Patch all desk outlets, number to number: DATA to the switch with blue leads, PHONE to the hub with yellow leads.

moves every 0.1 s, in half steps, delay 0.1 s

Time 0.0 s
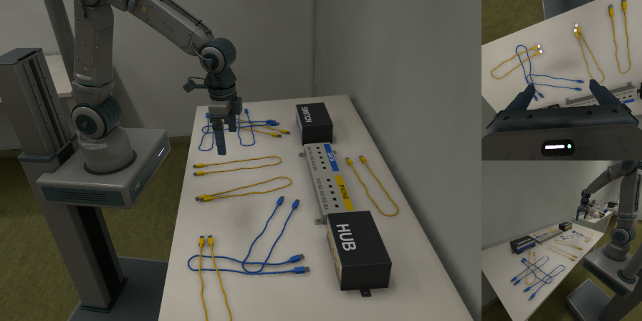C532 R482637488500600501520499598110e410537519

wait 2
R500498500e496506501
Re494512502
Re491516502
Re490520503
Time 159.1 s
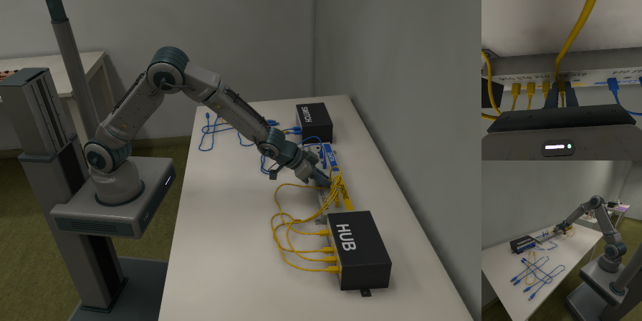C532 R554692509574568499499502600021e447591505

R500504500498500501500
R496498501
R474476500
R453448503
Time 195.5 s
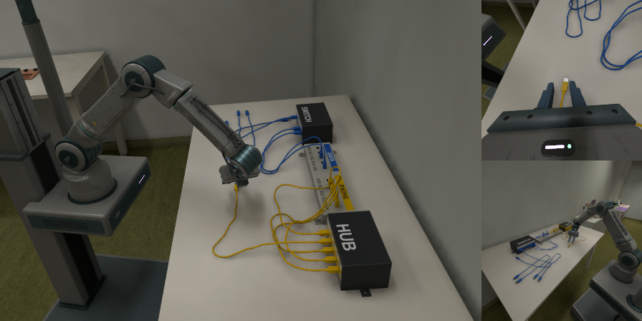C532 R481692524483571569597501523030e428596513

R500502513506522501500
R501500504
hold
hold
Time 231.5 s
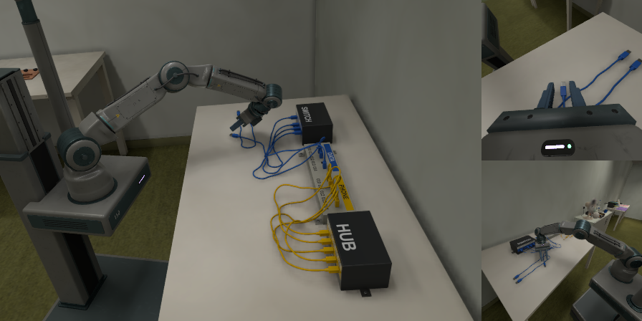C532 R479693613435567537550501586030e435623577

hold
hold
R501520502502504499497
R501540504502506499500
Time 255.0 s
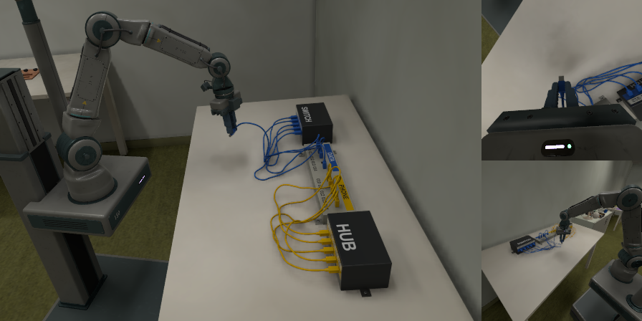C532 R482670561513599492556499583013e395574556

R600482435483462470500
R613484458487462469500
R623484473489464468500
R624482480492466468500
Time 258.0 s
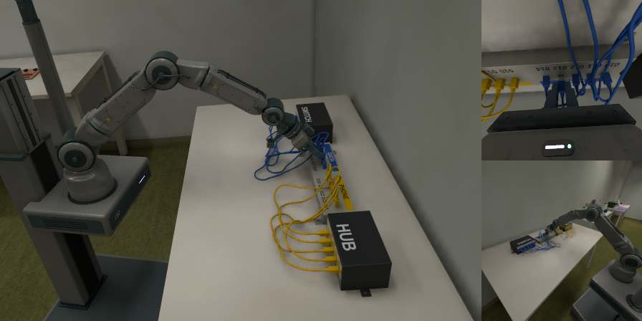C532 R553689542566575501497501600013e436603541

R500522500500500503500
hold
hold
R500524500501500504500
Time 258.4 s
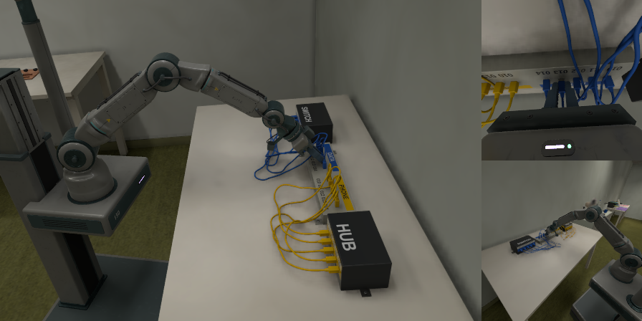C532 R554691542566575501497501600013e437604541

R498532501499500506500
R498540501499500508500
R498546501
R498552501500500510500
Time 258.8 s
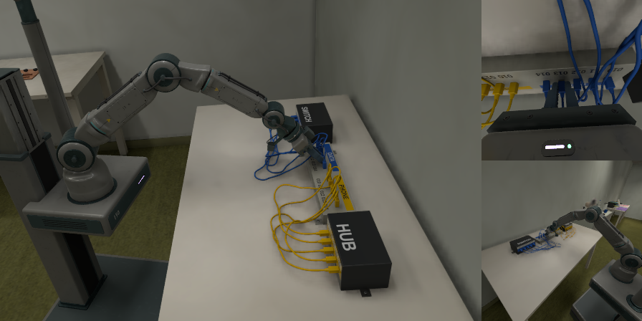C532 R554692542566575501497501600013e438605541

R498550501500500510500
R498550501
R498546501
R498526501499500506500
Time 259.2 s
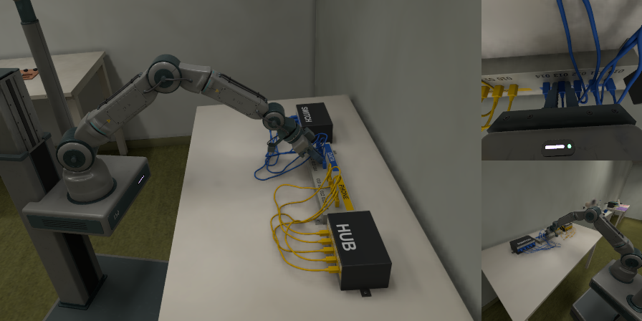C532 R554692542566575501497500600013e438606541

R497506503500500503500
R497502503
hold
R498500501500498500500
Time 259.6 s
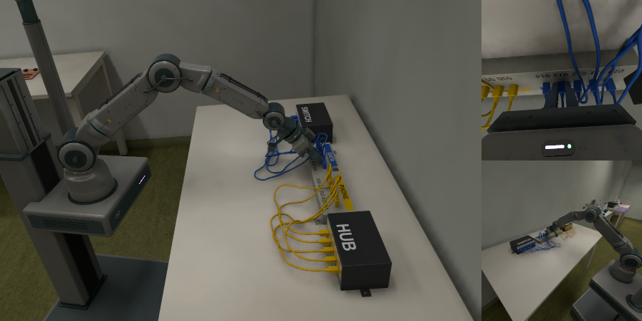C532 R554692542566576501498501600013e437605541

hold
hold
R497500503500500500510
hold
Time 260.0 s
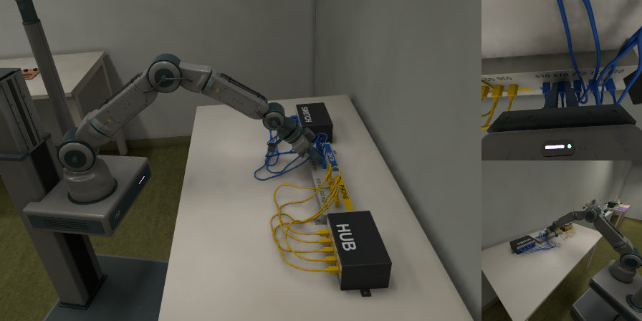C532 R554692542566575501497501600013e438605540

hold
R500500497
R496496498
R477474498
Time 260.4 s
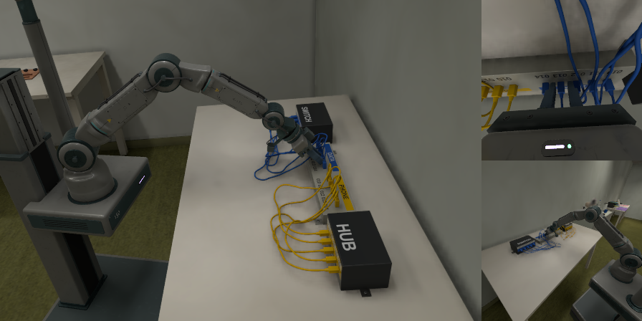C532 R553692542566575501497501600023e437605541

R456448497
R436422498
R423410499
R416404499
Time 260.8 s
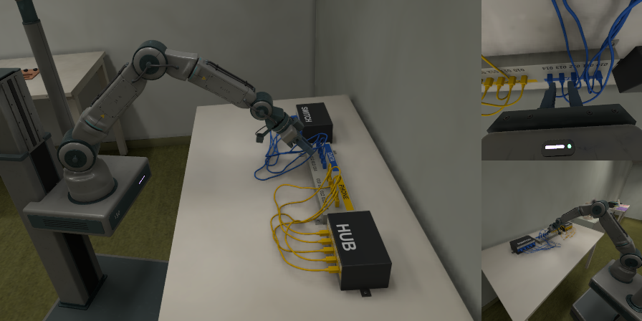C532 R543680542566575501497501600023e429594540

R415404498
R418408498
R423412499
R435426500500500503500
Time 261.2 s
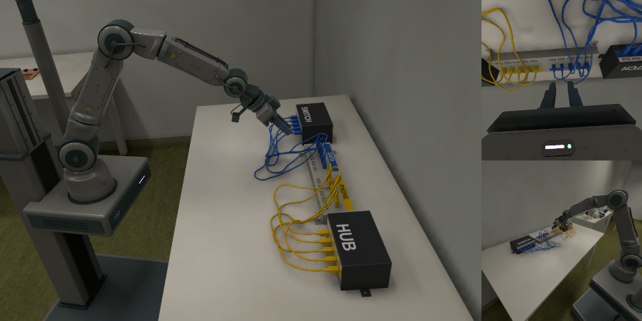C532 R525659542566575502497501600023e409578540

R450442500
R473468499
R492490499
hold
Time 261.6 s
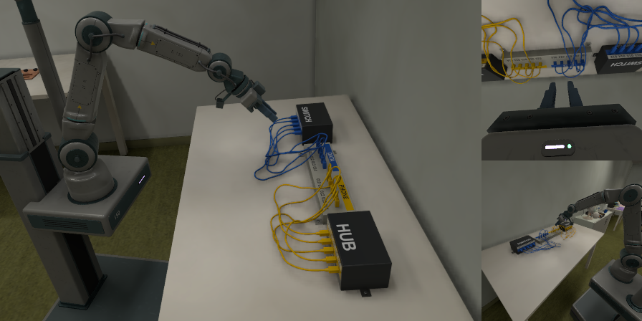C532 R516649542566576501497501600023e396571539

hold
hold
hold
hold
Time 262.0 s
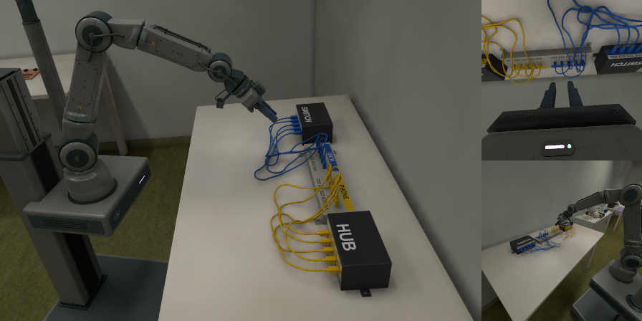C532 R516649542565576501497501600023e396571539

hold
hold
hold
hold
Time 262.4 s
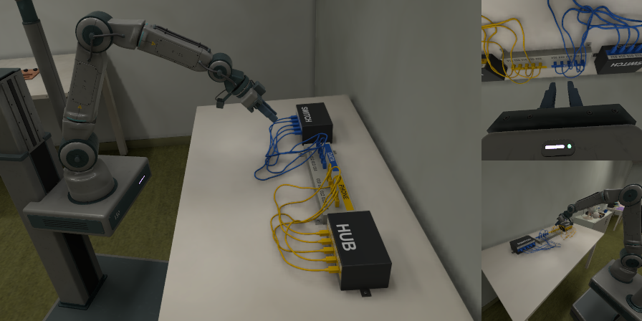C532 R516649542565576501497501600023e396571539

done
